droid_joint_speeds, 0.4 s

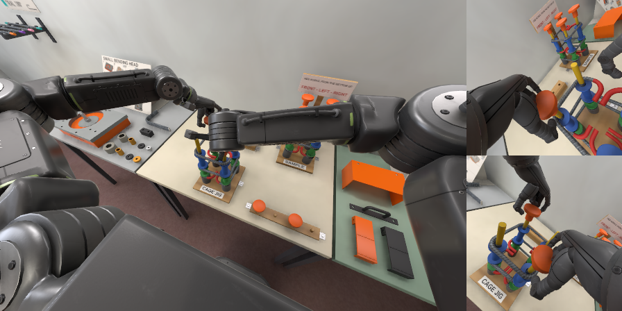R joints 103 -5 -99 103 60 -76 110, 406 185 274, 0 18 -98, 99 15 3, 37, tips 13 5 95, 13 74 96, 5 36 56, -8 35 53, -18 33 48. L joints 119 74 -122 111 91 -44 17, 508 287 274, -1 -11 -99, -93 37 -3, 35, tips 13 -7 95, 13 -73 95, 5 -37 53, -8 -35 48, -18 -34 44. Torso joints 797. Base. Camera 117 28 642, 58 25 -77, 40 -92 0

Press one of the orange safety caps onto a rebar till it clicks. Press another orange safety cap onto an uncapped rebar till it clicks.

[0.18, 0.17, 0.13, 0.17, 0.17, -0.04, -0.06, 0.53, 0.000, 0.000, 0.000, 0.000, 0.000, 0.000, 0.000, 0.000, 0.007, 0.000, -0.001, 0.002, 0.000, 0.000, 0.000, 0.18, -0.04, 0.16, 0.09, 0.06, -0.27, 0.16, 0.55, 0.000, 0.002, 0.000, 0.000, -0.003, 0.002, 0.000, 0.000, 0.005, 0.000, -0.002, 0.003, -0.001, 0.002, 0.003, 0.004, 0.000, 0.000, 0.000]
